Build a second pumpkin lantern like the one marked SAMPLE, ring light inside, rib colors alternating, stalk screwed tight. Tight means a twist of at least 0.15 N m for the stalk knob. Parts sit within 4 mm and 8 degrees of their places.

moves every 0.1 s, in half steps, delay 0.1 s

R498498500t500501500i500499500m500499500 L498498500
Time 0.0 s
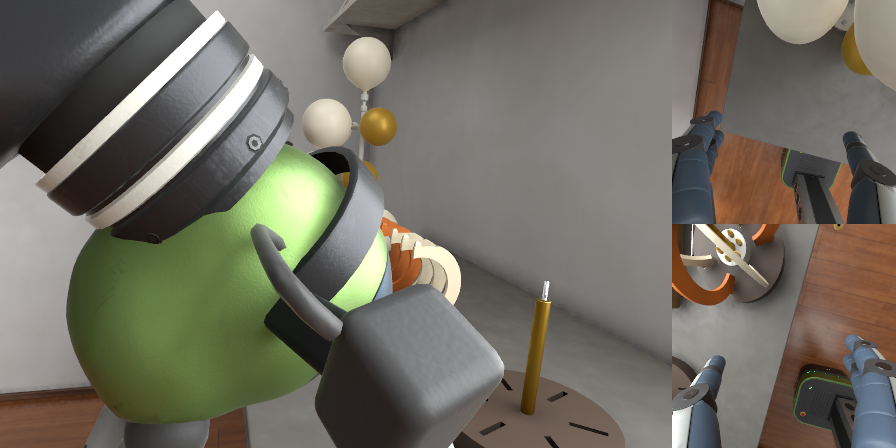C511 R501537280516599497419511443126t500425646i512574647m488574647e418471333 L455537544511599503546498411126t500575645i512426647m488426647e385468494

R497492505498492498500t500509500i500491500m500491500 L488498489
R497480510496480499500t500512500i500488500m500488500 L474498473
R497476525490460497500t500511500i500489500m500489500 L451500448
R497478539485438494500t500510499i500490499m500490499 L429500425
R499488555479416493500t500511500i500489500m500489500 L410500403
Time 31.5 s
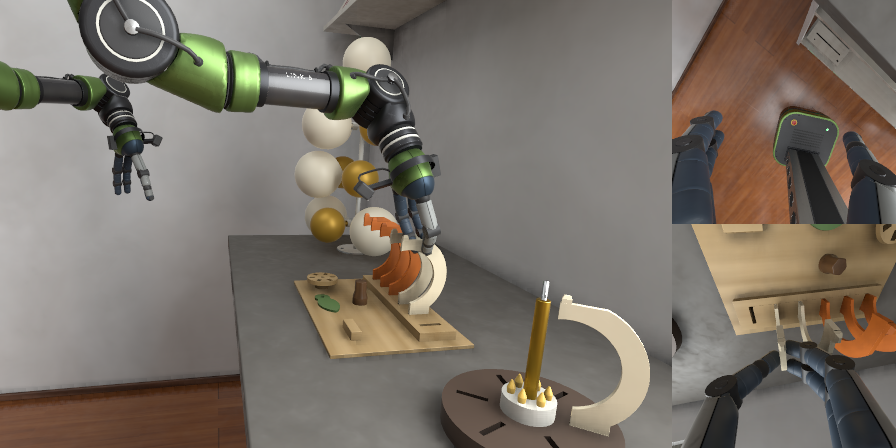C511 R537538422529593522471487595000t500490645i512508647m488508647e439473389 L382537514509599506574498433126t500575645i512426647m488426647e334476442

R496482509495500497500i500481490m500482491
R496470509495500497500
R497462503
R498460500
R498462500
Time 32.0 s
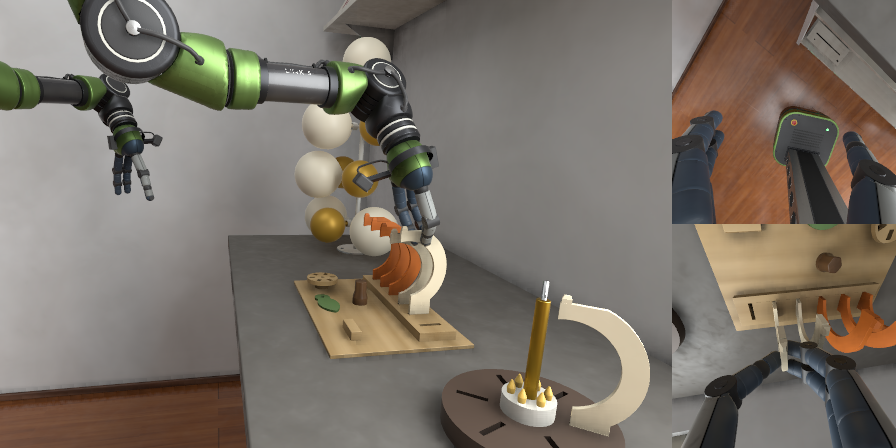C511 R537534424530593519471490595000t500491644i512507646m488508646e438473390 L382537514509599506574498433126t500575645i512426647m488426647e334476442

R498472500
hold
hold
hold
hold
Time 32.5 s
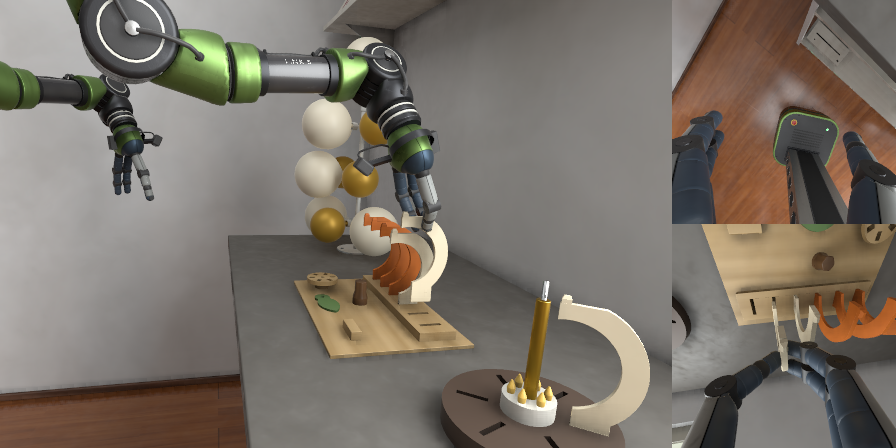C511 R537529424530593519471490595000t500491644i512507646m488508646e438473390 L382537514509599506574498433126t500575645i512426647m488426647e334476442

R501484494504512501500
R505472489508526500500
R508466481518552500500
R510470474528574502500
R513478468536592504500
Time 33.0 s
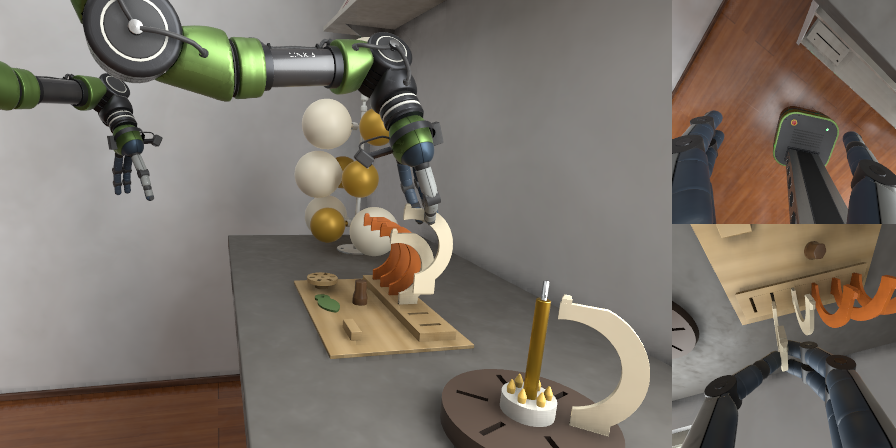C511 R538525421535592520494481598000t500491644i512507646m488508646e440472390 L382537514509599506574498433126t500575645i512426647m488426647e334476442

R514486462542602505500
R515494460546608506500
R515500460549610509500
R513506460550610513500
R511510459552608515500
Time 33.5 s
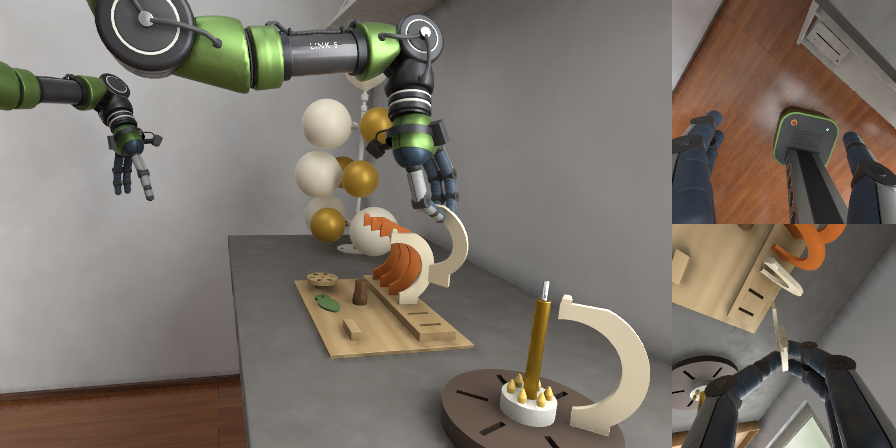C511 R542524414545587519561455565000t500491644i512507646m488508646e445470387 L382537514509599506574498433126t500575645i512426647m488426647e334476442

R509512459551608517500
R507512459553608518500
R505510460553608520500
R503508460553608522500t500520490i500480490m500481491
R501504459550608523500
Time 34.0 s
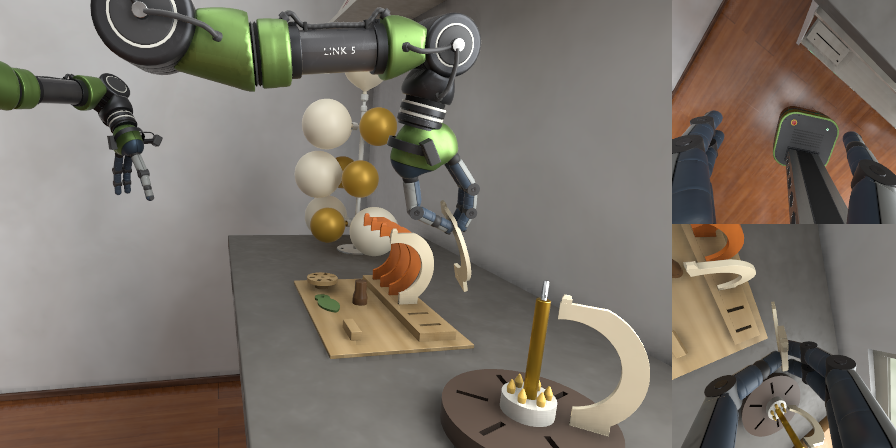C511 R544526406547587515588455487000t500491644i512507646m488508646e448470381 L382537514509599506574498433126t500575645i512426647m488426647e334476442

R499502459550608525500
R497498458547610527500
R497496458547610527500
R496496460546610524500
R496496460544610524500
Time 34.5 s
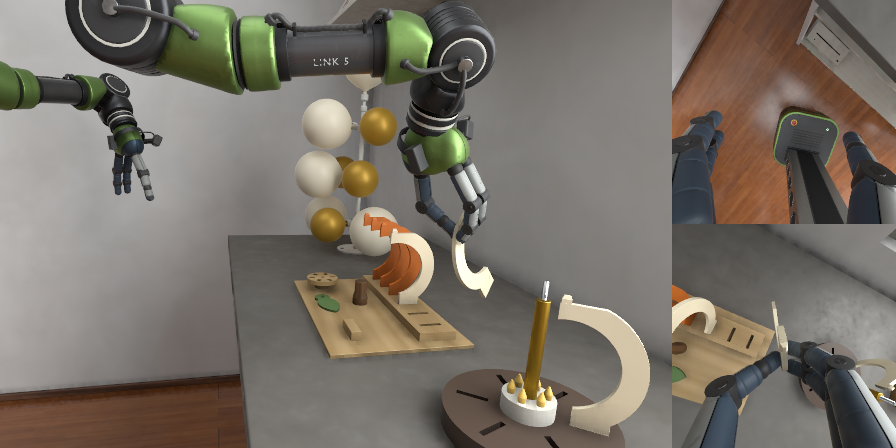C511 R544527398541590510560482422000t500490644i512507646m488507646e446471377 L382537514509599506574498433126t500575645i512426647m488426647e334476442

R496496460542612524500
R495496458542612522500
R497496458542614522500
R495498458540614521500
R497498458538614521500
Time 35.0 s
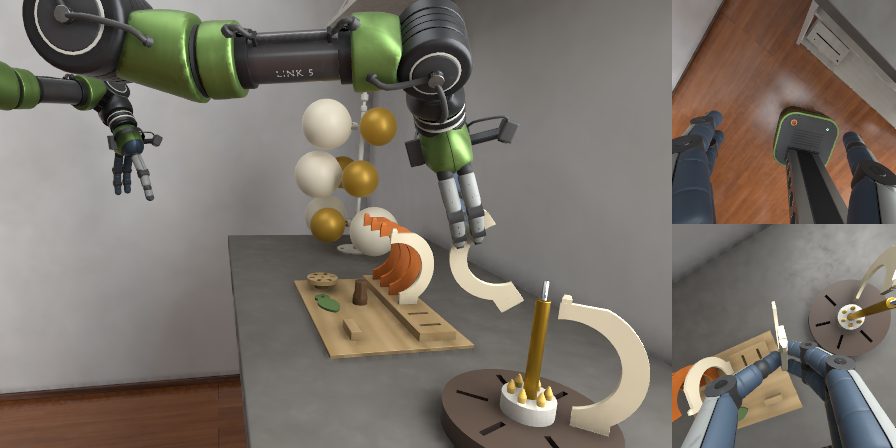C511 R544526390533594508485514402000t500490644i512507646m488507646e438474374 L382537514509599506574498433126t500575645i512426647m488426647e334476442

R497502458536614520500
R497504458536614520500
R497506458535612520500
R496510460533606517500
R499514465527596516500
